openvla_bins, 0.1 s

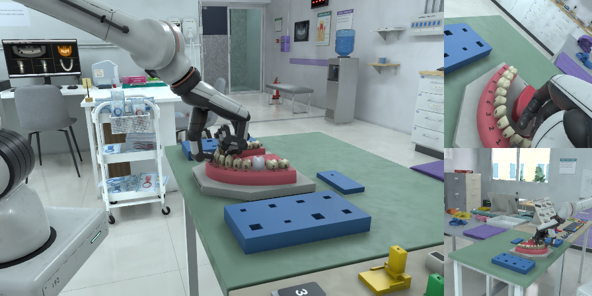R -5 31 762, 2 96 29, 89 -15 42, 12, tips 24 43 155, 24 91 157, 9 61 104, -14 58 90, -31 56 80. Base. Camera 301, -2 -96 -28

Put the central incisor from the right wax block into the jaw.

128 116 123 128 128 128 18 128 129 129 128 127 128 128 128 129 128 128 129 128 128 128 128 128 128
